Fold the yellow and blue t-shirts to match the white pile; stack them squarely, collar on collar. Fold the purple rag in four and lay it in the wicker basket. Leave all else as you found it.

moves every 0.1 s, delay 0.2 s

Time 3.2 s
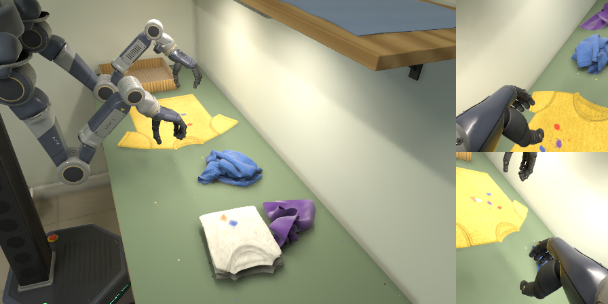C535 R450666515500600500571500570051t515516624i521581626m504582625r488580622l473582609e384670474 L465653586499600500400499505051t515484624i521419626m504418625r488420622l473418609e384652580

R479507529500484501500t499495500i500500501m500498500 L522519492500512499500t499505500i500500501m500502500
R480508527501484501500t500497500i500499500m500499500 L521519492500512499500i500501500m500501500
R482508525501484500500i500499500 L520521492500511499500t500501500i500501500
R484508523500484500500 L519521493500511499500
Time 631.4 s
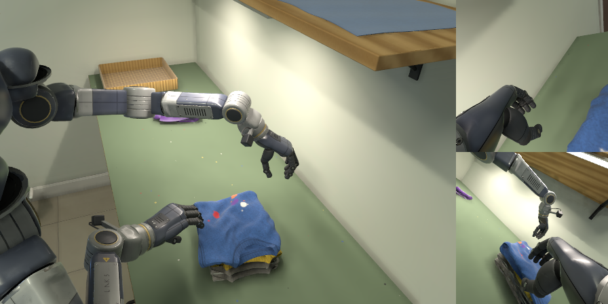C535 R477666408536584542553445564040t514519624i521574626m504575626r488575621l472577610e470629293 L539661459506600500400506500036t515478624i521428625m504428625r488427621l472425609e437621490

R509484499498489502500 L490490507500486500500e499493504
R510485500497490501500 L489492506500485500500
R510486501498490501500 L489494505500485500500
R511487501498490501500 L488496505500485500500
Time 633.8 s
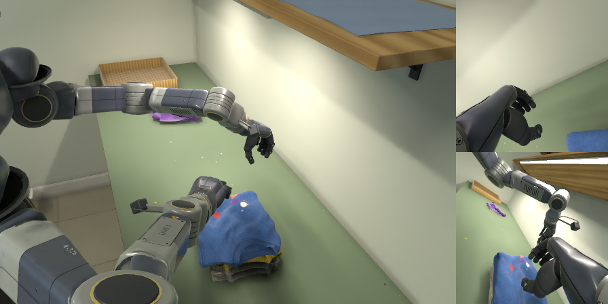C535 R490650411511590543523455587040t514519624i521574626m504575626r488575621l472577610e476583296 L525653468506600505419507442036t515478624i521428625m504427625r488427621l472425609e435620494

B498532500
B497538500
B496543500
B496548500
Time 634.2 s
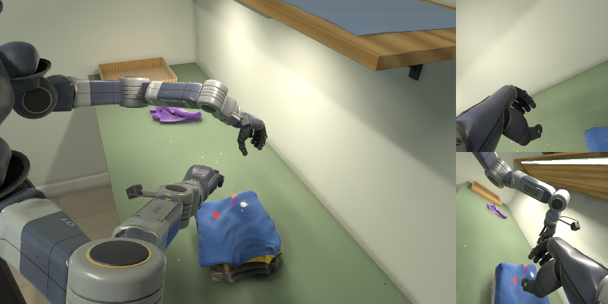C535 R484650424511590543523456587040t514519624i521574626m504575626r488575621l472577610e471583309 L519653481506600505419507442036t515478624i521428625m504427625r488427621l472425609e429620507

B496552500
B496557500
B495561500
B495564499
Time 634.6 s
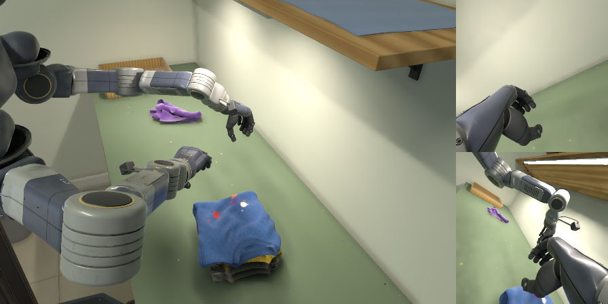C535 R476650445511590543523456587040t514519624i521574626m504575626r488575621l472577610e462583330 L510653502506600505419507442036t515478624i521428625m504427625r488427621l472425609e421620528

B495566500
B495568500
B495569500
B495570500
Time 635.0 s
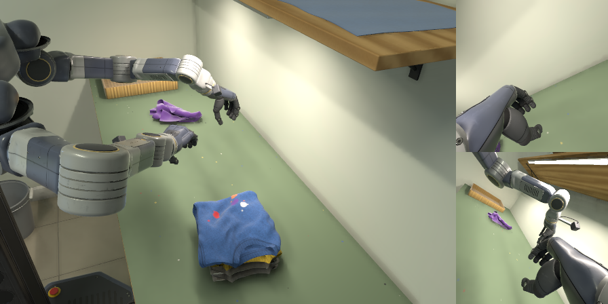C535 R465650473511590543523456587040t514519624i521574626m504575626r488575621l472577610e451583358 L499653530506600505419507442036t515478624i521428625m504427625r488427621l472425609e410620556

B494571500
B494570500
B495569500
B495567500
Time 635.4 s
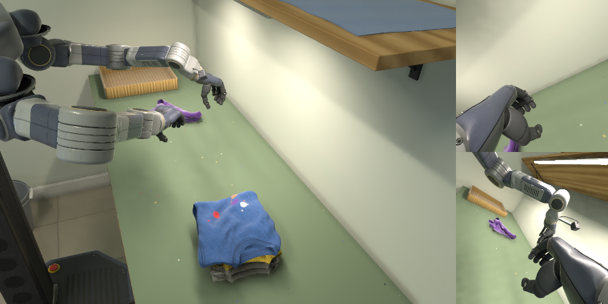C535 R453650503511590543523456587040t514519624i521574626m504575626r488575621l472577610e439583387 L488654559506600504419507442036t515478624i521428625m504427625r488427621l472425609e398620585

B495565499
B495562499
B495559500
B496555500
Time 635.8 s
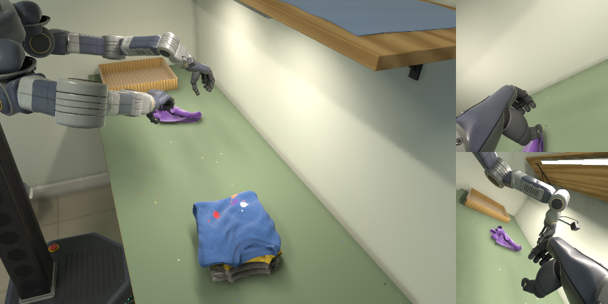C535 R442650530511590543523456587040t514519624i521574626m504575626r488575621l472577610e428583414 L477654587506600504419507442036t515478624i521428625m504427625r488427621l472425609e387620612

B496551500
B496546500
B497540500
L499499498 B498534500
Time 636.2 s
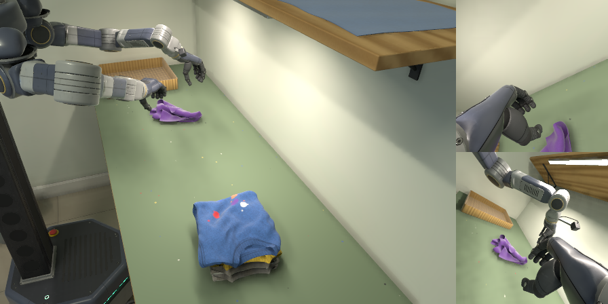C535 R433650551511590543523456587040t514519624i521574626m504575626r488575621l472577610e419583436 L468654608506600504419507442036t515478624i521428625m504427625r488427621l472425609e378620634

B498529500
B498523500
B499516500
B499509500
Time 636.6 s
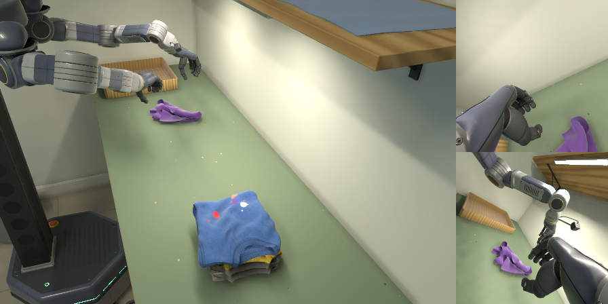C535 R428650564511590543523456587040t514519624i521574626m504575626r488575621l472577610e414583448 L463654621506600504419507442036t515478624i521428625m504427625r488427621l472425609e373620646

hold
hold
hold
hold
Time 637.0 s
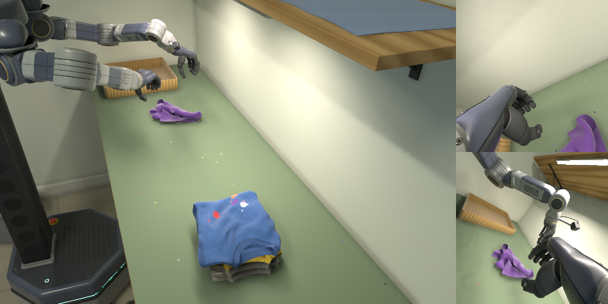C535 R427650566511590543523456587040t514519624i521574626m504575626r488575621l472577610e413583450 L462654622506600504419507442036t515478624i521428625m504427625r488427621l472425609e373620648

hold
R499500501t501502500i500499500m500499500 L498500501m500501500l500501500
R500506503501499500500t501504500i500498500r500495500l500495500 L499505498t500497500i500501500r500504500l500504500
R503513506503498499500t501516497i500492499m500495499 L500512496499499501500t501485497i499507499m500504499
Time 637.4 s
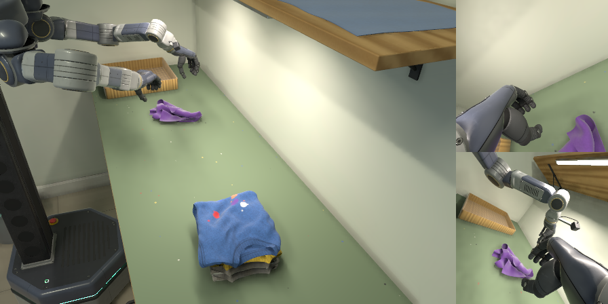C535 R427650565511590543523456587040t515520624i521574626m504574626r488575621l472577610e413583450 L462654622506600504419507442036t515478624i521428625m504427625r488427621l472425609e373620648

R505521510505497499500t500503500i500498500m500499500 L500520494499498501500t500498500i500501500m500501500
R506526512506497499500t501514497i500492499m500495499 L500524494499497501500t501487497i500508499m500505499
R506527513506496498500t500495501i500500501m500498500 L500524494499497501500t499505502i500500501m500502501
R505525513506496498500t500505499i500496499 L500523494499497501500t500495500i500503500m500501500
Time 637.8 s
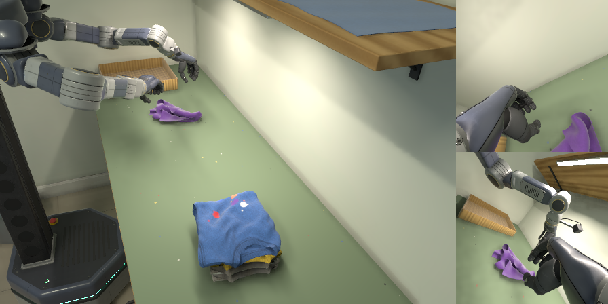C535 R430659570510586549519450584026t515529623i521569625m504571625r488570621l472572610e415601450 L462662620504600503420505440025t516471623i521432625m504430625r488431621l472429609e373624646

R505523513506497499500t499492502i500503501 L499520494498497502500t499507502i500497501e504505493
R505522513505497499500i500502500 L499518494498498502500e504503494
R505521514504497499500 L500516495499499501500
R504520514504497499500 L500515495499499501500
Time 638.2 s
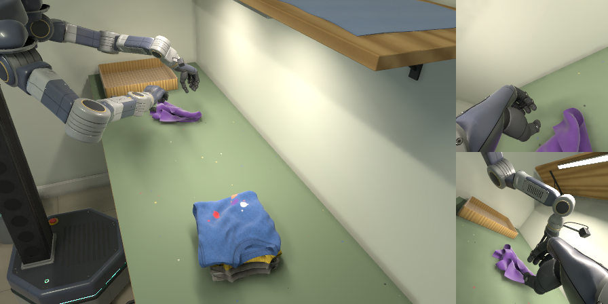C535 R432670576509582557513442581027t515527624i521568626m504569625r488570621l472572610e412621453 L463671617501600501423502437025t515472624i521432626m504432625r488431621l472429609e374627643

R504520514505497499500 L500514496498498502500
R504518513505497499500 L500513495498498502500
R503517512504497499500 L499513496498498502500
R502516511504498500500 L499513496
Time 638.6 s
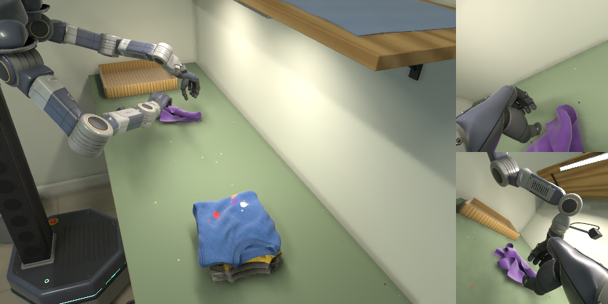C535 R435679583507577563509437577030t515525625i521569625m504569625r488570621l472572610e409635459 L463678615498600499424498435028t515474624i521432626m504431625r488431621l472429609e375630640

R501516510504498500500 L499513496499499501500
R500515508504497499500 L499512497499499501500
R500514507503498499500 L499512498499499501500
R499513506502499500500 L498512497499499501500
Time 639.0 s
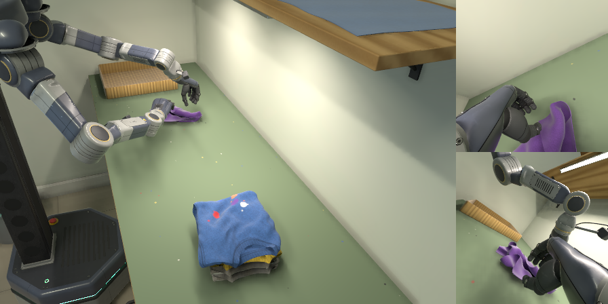C535 R435686587505573568505432573030t515525625i521569625m504569625r488570621l472572610e406644466 L463684614496600497426495433028t515474624i521432626m504431625r488431621l472429609e376632637

R499511505502498500500 L498512497
R500508505 L499510498499499500500e502500497
R500505506501499500500 L499509500
R499502507 L499508500
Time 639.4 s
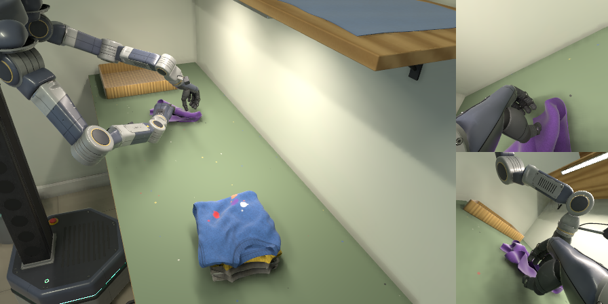C535 R436691590503571570503430571030t515525625i521569625m504569625r488570621l472572610e405648470 L463690612495600495427493432028t515474624i521432626m504431625r488431621l472429609e376634636

R499500507 L498508500
R499499506 L499506500
R500499507 L499505500
R500499507 L499505500
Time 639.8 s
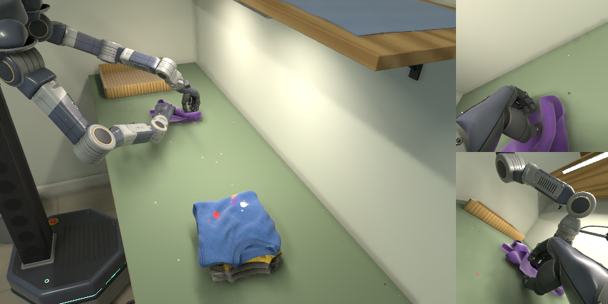C535 R436692593503571570503430571030t515525625i521569625m504569625r488570621l472572610e405648473 L462693613495600495427493432028t515474624i521432626m504431625r488431621l472429609e375635635

R499499506 L499504500
R499500504 Lt500501500
hold
hold
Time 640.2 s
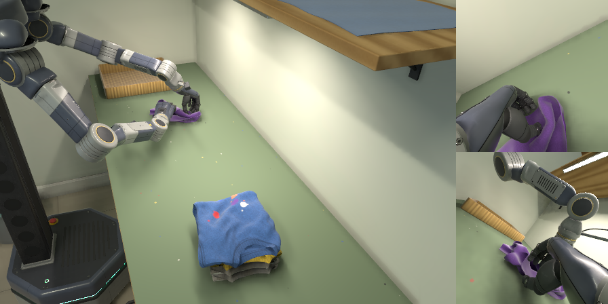C535 R436692596503571570503429571030t515525625i521569625m504569625r488570621l472572610e406649476 L463695613495600495427493432028t515474624i521432626m504431625r488431621l472429609e375636635

R500499500
L499501500
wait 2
R499499500493500500500 L500501500t500496500i500506500m500504501r500505500l500505500
R498500500487500500500 L501501501
R498501500484500500500 L501501502501500500500t500495500i500507499m500505500r500505500l500505500
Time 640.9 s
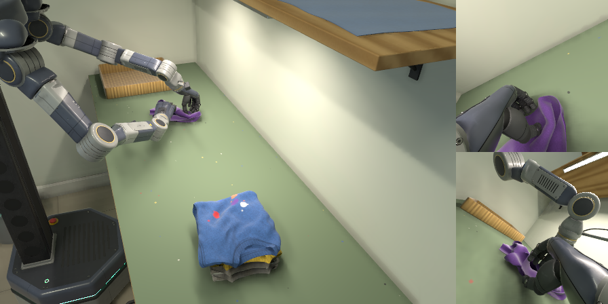C535 R436692596503574567503433574030t515525625i521569625m504569625r488570621l472572610e408646476 L463695613495600495427493432027t515474624i521433626m504432625r488432621l472430609e375636635

R498501500484500501500 L501501503502500499500t501495500i500507500m500506500r500505500l500505500
R499501500484500501500 L502501503502500498500t501495500m500506500r500505500l500505500
R499501500484500500500 L502501502502500498500t501494500i500505500m500505500r500505500l500505500
R499501500484500500500 L501501502502500498500t501493500i500507500m500506500r500505500l501505500
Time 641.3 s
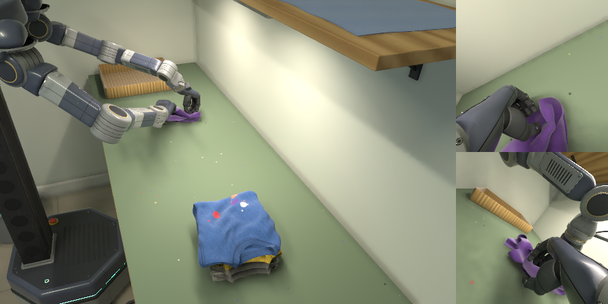C535 R435693595502588548504452588029t515525625i521569625m504569625r488570621l472572610e422628479 L464695614496600497427495432016t514471625i521441626m504439626r488439622l472437609e376635634

R499501500485500501500 L500501502502500498500t501498500i500506500m500506500r500505500l501505500
R499501500486500501500 L500501501502500498500t501498499i500507499m500506499r500505500l500505500
R499501499488500500500 L500501501502500498500i500507498m500506499r500505500l500505500
R499501497491500500500 Lm500506500r500505500l500505500
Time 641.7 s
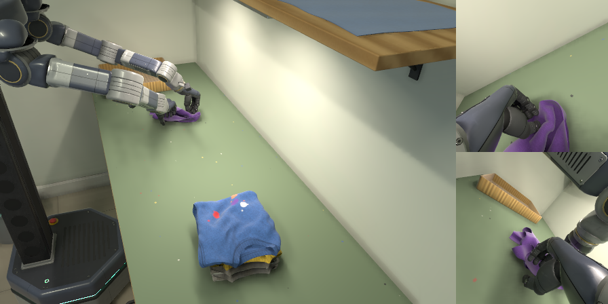C535 R435694594500597526504474596029t515525625i521569625m504569625r488570621l472572610e430606494 L465695614499600499427499432009t514471625i521449626m504446626r488445622l473443609e376635634

R499500496493500500500 Lm500505500r500505500l500505500
R499500495493499500500 Lt501495499i500498500m500500499r500505500l500505500
R499500495493499500500 Lt501490498i500501500m500501499
R500500496494500500500 Lt502486497i499503499m501501499
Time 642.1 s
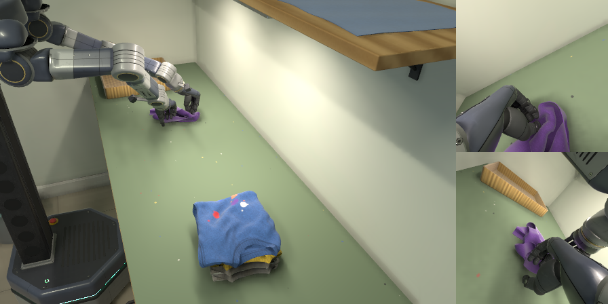C535 R435695592500599514504486599030t515525625i521569625m504569625r488570621l472572610e430595503 L465695614500600500427500432004t514471625i521453624m504451625r488451622l472449609e375636634

R499500496495500500500 Lt502486496i499505498
R499500496496500500500 L499501500t501490497m500502499
R499500496 Lm500502499
R499500497499500500500
